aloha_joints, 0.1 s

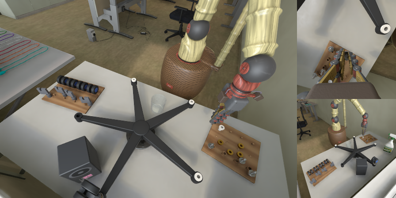R joints -46 6 31 97 0 45 94, 396 380 171, 0 1 -100, -74 -67 -1, 10. Torso joints 184. Base. Camera 851 361 679, -48 -41 -78, -70 71 6
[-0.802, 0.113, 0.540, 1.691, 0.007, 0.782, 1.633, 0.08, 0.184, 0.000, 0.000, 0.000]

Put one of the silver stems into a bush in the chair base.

[-0.735, -0.018, 0.558, 1.824, -0.001, 0.775, 1.570, 0.00, 0.184, 0.000, 0.000, 0.000]
